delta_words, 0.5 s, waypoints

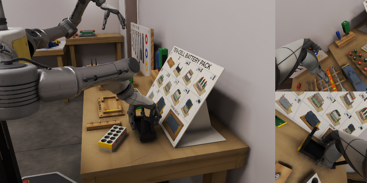R 12 420 730, 0 100 0, 98 0 21, 54, tips 13 14 134, 26 83 135, 7 84 135, -11 43 65. L -151 122 1404, 0 100 0, -98 0 -21, 104, tips 9 10 133, 25 -112 135, 6 -113 135, -11 -113 131. Base. Camera 448, -1 36 93, 100 2 0

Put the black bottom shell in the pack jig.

R left 13 up 28 away 19 cw 15 close 15t500513499i499493499m499494499r500502496 L right 0 tipaway 0 B500500500
